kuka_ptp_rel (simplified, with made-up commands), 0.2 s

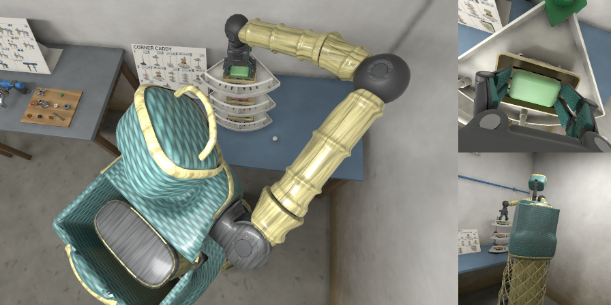R joints 117 4 75 103 111 72 -120, 569 242 428, 4 2 -100, 54 -84 1, 90. Torso joints 735. Base. Camera 52 -221 1297, 22 27 -94, 66 -75 -6

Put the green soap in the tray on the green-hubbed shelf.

GRIP(93.7)
